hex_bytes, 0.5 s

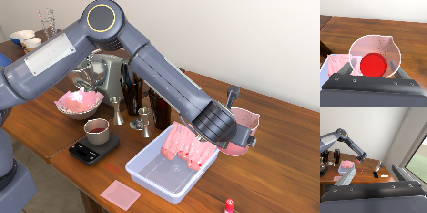R -303 207 155, 85 7 52, 50 -41 -76, 110. L 178 526 638, 37 68 63, 82 8 -57, 100. Camera 683, -2 56 83, 100 4 0

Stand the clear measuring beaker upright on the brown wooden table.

800800800800800800000731B69BD14AE8DCA1145D
